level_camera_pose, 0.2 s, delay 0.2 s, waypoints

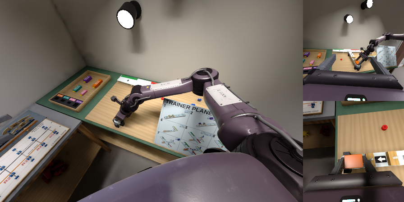R -215 581 355, -53 83 19, 34 0 94, 56. L -509 331 157, 66 7 75, 75 -10 -65, 110. Base. Head -20 50. Camera 659, 0 77 64, 100 0 0
R446645339447583519534500594056 L373583289566507575575490435110 B500500500 E500500

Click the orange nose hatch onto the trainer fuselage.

R446646339449584518534500594035 L372583290566507575575490435110
